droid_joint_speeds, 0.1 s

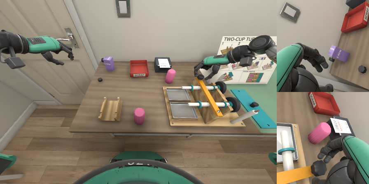R joints 54 71 -43 90 100 -67 -40, 519 -359 141, 0 -1 -100, 65 76 -1, 38, tips 15 20 125, 24 74 126, 6 73 125, -10 40 66, -22 39 59. L joints 46 91 -36 113 98 -40 -30, 520 349 242, 41 7 -91, -68 69 -25, 32, tips 15 -23 124, 23 -70 125, 6 -70 125, -10 -40 66, -22 -39 59. Torso joints 266. Base. Head 0 46. Camera 123 0 493, 62 0 -78, 0 -100 0

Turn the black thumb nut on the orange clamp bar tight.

[0.60, -0.81, -0.10, -1.15, 0.04, -1.52, -2.02, 0.60, 0.000, 0.000, 0.000, 0.000, 0.000, 0.000, 0.000, 0.000, 0.000, 0.000, 0.000, 0.000, 0.000, 0.000, 0.000, 0.00, 0.01, 0.00, 0.00, 0.01, 0.01, 0.00, 0.67, 0.000, 0.000, 0.000, 0.000, 0.000, 0.000, 0.000, 0.000, 0.000, 0.000, 0.000, 0.000, 0.000, 0.000, 0.000, 0.000, 0.000, 0.000, 0.00, 0.00, 0.00]
